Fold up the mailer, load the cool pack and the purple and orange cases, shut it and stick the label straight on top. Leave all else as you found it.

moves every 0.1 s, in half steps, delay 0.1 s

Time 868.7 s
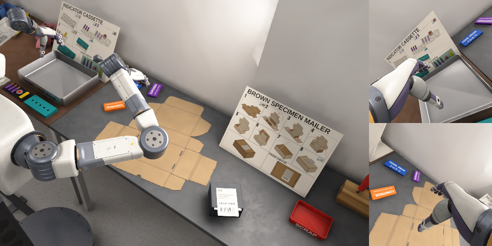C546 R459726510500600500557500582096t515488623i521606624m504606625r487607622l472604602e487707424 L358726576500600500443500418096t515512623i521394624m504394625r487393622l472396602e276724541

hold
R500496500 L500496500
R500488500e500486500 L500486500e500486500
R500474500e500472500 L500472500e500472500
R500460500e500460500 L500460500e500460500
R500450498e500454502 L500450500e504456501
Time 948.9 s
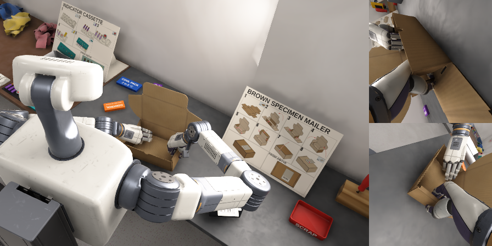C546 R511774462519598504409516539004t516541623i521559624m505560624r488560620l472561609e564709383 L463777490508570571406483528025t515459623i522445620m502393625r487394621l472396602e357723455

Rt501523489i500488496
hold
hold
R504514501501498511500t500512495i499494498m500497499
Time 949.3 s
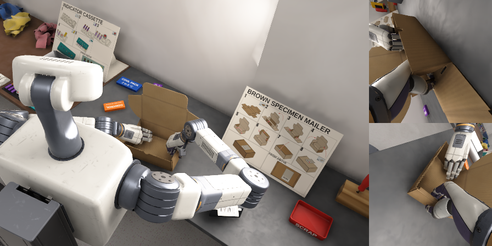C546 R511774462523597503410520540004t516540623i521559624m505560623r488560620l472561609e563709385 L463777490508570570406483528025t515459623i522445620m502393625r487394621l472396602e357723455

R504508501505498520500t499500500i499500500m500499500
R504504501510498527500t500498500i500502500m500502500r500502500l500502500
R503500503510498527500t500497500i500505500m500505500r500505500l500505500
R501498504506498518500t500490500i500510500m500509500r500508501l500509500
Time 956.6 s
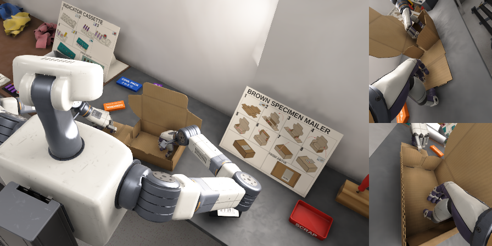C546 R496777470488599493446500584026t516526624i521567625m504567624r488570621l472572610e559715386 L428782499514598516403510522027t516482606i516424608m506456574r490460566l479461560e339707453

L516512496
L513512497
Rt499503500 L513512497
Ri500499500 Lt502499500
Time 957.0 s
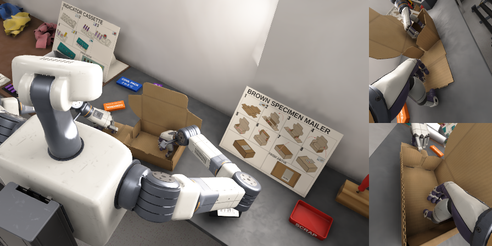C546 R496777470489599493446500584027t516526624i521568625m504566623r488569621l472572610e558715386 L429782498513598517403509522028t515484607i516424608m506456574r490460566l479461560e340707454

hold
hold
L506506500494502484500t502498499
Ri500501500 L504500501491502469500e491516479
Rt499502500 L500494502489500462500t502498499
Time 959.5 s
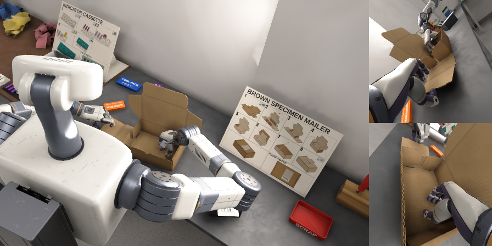C546 R496777470489599493446500584026t516525624i521567625m504566623r488569621l472572610e559715385 L430773498547588509413545520028t516483607i516424608m506456574r490460566l479461560e336711447

Rt499505500i500499500 L522460495497500489500
Rt500507499i500498499m500501501 L529452493497502489500t500498499
L533450492497502489500
Ri500499500 L540448489496500491500
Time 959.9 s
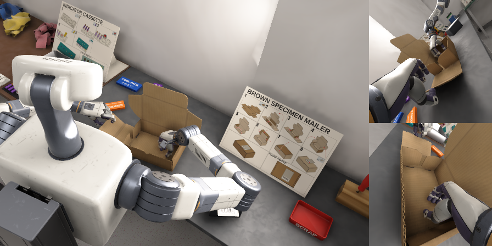C546 R496777470489599493446500584026t516526624i521566624m504566623r488569621l472572610e559715385 L433764496553585507416551520026t515482606i516424608m506456574r490460566l479461560e335710446

L544448488e497482512
Rt499508499i500499500 L549448485500500502500t501500500
Rt499507499 L553450485502500507500t501501500
Rt499506499 L559458480502502509500
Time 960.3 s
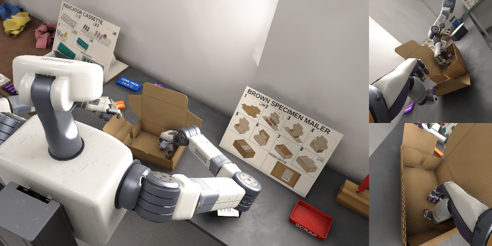C546 R496777470488599493446499584025t516526624i521565624m504567623r488570621l472572610e559715385 L441753493554584506417552519026t516481606i516424608m506456574r490460566l479461560e334707449

Rt499505499i500501500 L561468478501506511500t500501500
Rt499504500i500502501m500501502 L564478477500510508500t500501500
L561486478499512506500
L541496485t500501500
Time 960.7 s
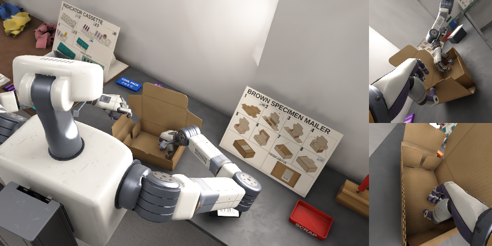C546 R496777470488599493446499584026t516526624i521566625m504566624r488569621l472572610e559715385 L453747487549587505415546524027t516482606i516424608m506456574r490460566l479461560e339704455

hold
Rt499503500 L503504503t500501500
Rt499502500i500501500m499502501
Rt499501500
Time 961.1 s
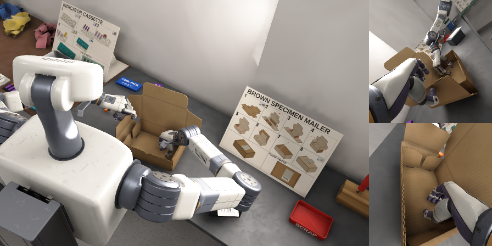C546 R496777470488599493446499584026t516526624i521567625m505566624r488570621l472572610e559715385 L456746486548587504415546526028t516483606i516424608m506456574r490460566l479461560e342705457

hold
Rt499500500i500501500m500503502 L517502498500500502500
L540502489501498504500e522494520
Rt499501500 L558502482502496509500e535490532
Rt499503500i500499500m500502502 L567506478501496511500e545490536
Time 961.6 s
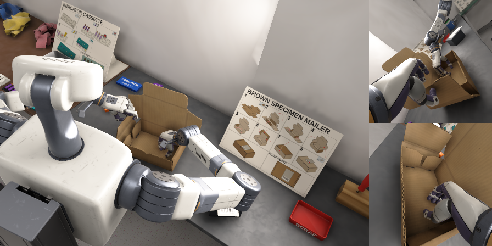C546 R496777470488599493446500584027t516525624i521568625m504566623r488569621l472572610e559715386 L459746484547588504414545525028t516483606i516424608m506456574r490460566l479461560e344705459

Rt499505500i500498500 L566512477503496513500
L560520482503496513500
L551528484503496513500
Rt499503500 L545536486501496513500
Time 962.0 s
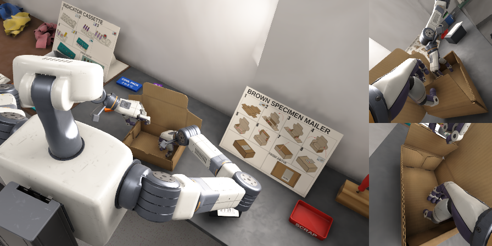C546 R496777470488599493446499584026t516526624i521567625m504566624r488569621l472572610e559715385 L471748480539592507410537524028t516483607i516424608m506456574r490460566l479461560e353703466

Rt499502500i500501500 L538542489501498511500
Rt499501500 L531548493501498511500
Ri500502500m500503501 L519552497
Rt499500500 L508556502501500504500
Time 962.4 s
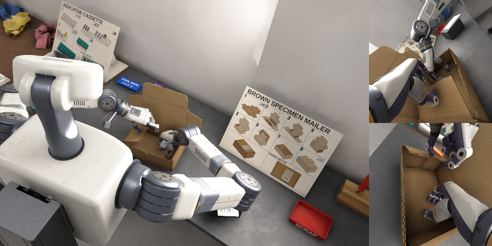C546 R496777470488599493446499584026t516526624i521567625m504566624r488569621l472572610e558715386 L478756477532594509407529522028t516483607i516424608m506456574r490460566l479461560e362706469

L492530508499500496500
L473478516496502483500
Rt499504500i500498500m500502502 L451442525493504471500
Rt499505499m499501501 L434438531492506465500
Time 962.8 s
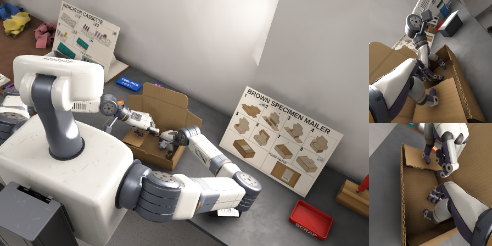C546 R496777470488599493446499584027t516526624i521568625m505566623r488570621l472572610e558715386 L477759477534594508408532523028t516483606i516424608m506456574r490460566l479461560e360708467

Rt499506499i500498499 L420452538493506463500
Rt499505499 L411468542492506465500
Rt499504500 L404482544493508469500
L404492546494510476500e457510456
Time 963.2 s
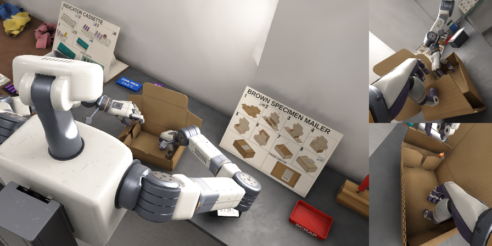C546 R496777470488599493446499584026t516526624i521566624m504567623r488570621l472572610e559715385 L463749483555583502419553524028t516483606i516424608m506456574r490460566l479461560e345710456

Rt500507499i500499500 L402500546495512480500e468500471
Rt500508499 L404504546494512484500e478500480
L404506546494512484500e491512479
Rt500507499 L401504547493512486500e501522482
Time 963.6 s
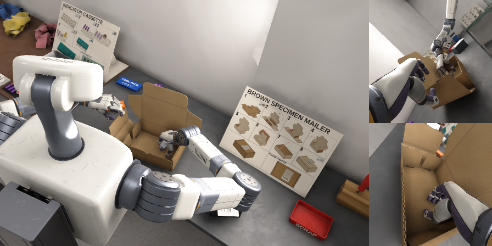C546 R496777470488599493446499584025t516526624i521565624m504567623r488570621l472572610e559715385 L444748490566575495429565527028t516483606i516424608m506456574r490460566l479461560e338712449

Rt500505499 L420504538495510488500e507524487
Rt499504500i500501501 L460504521
Rt499503500i500502501m500501502
Rt499503500
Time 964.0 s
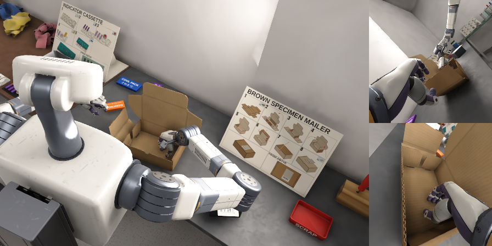C546 R496777470488599493446499584025t516526624i521565624m504567623r488570621l472572610e559715385 L429748496572569488436571529028t516483606i516424608m506456574r490460566l479461560e339715446

Rt499502500
Rt499501500i500501500m500502501
hold
Rt499501500i500501500 Lt500500501i500499502m500500501
Lt501504508i500493510m500499512r500500503l500500501
Lt503513515i501482516m499490532r499499525l501503512
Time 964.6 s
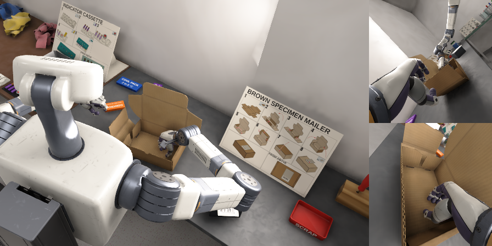C546 R496777470488599493446499584027t516526624i521568625m504566623r488569621l472572610e559715385 L429748496572569488436571529028t516483607i516423608m506456574r490460566l479461560e339715446

Lt498523516i502478514m498461547r497474550l499491537
Lt497523509i504483506m498441538r496441551l494459547
Lt498515502m499448519r498441530l491437530
Lt500507499i503495499r500457506l494448508
